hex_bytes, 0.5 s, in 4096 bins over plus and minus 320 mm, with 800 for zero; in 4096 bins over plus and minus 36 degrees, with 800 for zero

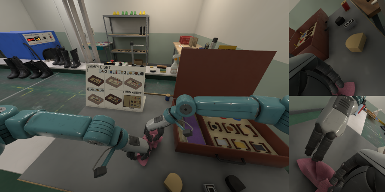R 43 435 239, -2 99 -13, -99 0 14, 1, tips 15 41 123, 21 58 124, 4 57 125. L -24 440 163, -3 100 0, -98 -3 -20, 14, tips 15 -32 124, 21 -62 125, 4 -62 125. Base. Head 0 37. Camera 490, 0 60 80, 100 0 0

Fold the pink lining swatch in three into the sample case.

8007FD8017EE8BB7FAFFF8008008008008008008008008007A47DB8038527F3B86AD57FF83C8008007CA8008007C4800800800800800800
